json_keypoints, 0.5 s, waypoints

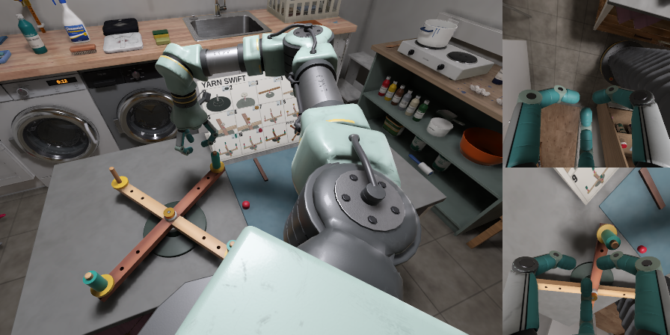R 466 -448 159, 0 0 -100, -91 42 0, 34, tips 0 -25 132, 22 12 133, -21 13 132. L 377 315 298, 0 0 -100, 3 -100 0, 22, tips 0 19 133, 17 -10 133, -16 -9 133. Base. Head -61 47. Camera 66 -69 635, 33 -59 -73, -87 -49 0
{"right": {"points": [465.7, -448.0, 279.0, 490.3, -459.1, 159.0, 441.7, -436.5, 159.0], "thumb": [0.0, -24.9, 132.3], "index": [21.5, 12.4, 132.5], "middle": [-21.2, 12.5, 132.2]}, "left": {"points": [377.1, 314.9, 417.7, 377.7, 294.0, 297.6, 376.6, 336.2, 297.7], "thumb": [0.0, 18.9, 132.8], "index": [17.0, -9.6, 132.8], "middle": [-16.4, -9.5, 132.9]}, "base": [0.0, 0.0, 0.000], "head": [-1.057, 0.820]}

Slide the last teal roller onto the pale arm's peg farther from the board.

{"right": {"points": [471.5, -443.2, 278.4, 496.1, -454.1, 158.4, 447.5, -432.1, 158.4], "thumb": [0.0, -24.7, 132.0], "index": [21.5, 12.2, 132.5], "middle": [-21.3, 12.7, 132.2]}, "left": {"points": [383.2, 320.2, 414.0, 383.8, 298.5, 294.1, 382.8, 340.9, 294.0], "thumb": [0.0, 19.4, 133.1], "index": [16.9, -9.5, 132.7], "middle": [-16.3, -10.1, 133.2]}}
